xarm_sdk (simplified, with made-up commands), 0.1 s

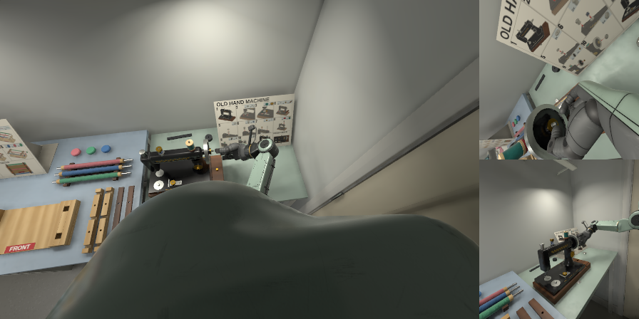R 555 -78 202, 24 97 -3, 49 -14 -86, 17, tips 22 31 129, 23 81 131, 8 53 79, -14 50 70. Base. Camera 90 -22 982, 43 -17 -88, -36 -93 0
arm.set_servo_cartesian([555.1, -77.9, 202.3, -91.7, -30.6, -13.0])
arm.set_gripper_position(127)
arm.move_thumb(21.8, 30.6, 128.8)
arm.move_index(22.9, 81.0, 130.5)
arm.move_middle(7.9, 52.9, 78.6)
arm.move_ring(-13.5, 49.8, 69.7)
base.move(0.0, 0.0, 0.0)

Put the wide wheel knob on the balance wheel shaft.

arm.set_servo_cartesian([550.1, -116.3, 183.9, -103.9, -33.7, -5.7])
arm.set_gripper_position(213)
arm.move_thumb(21.8, 22.7, 128.8)
arm.move_index(21.9, 89.1, 130.5)
arm.move_middle(8.0, 53.0, 85.6)
arm.move_ring(-13.6, 47.8, 77.3)
base.move(0.1, 0.0, 0.0)
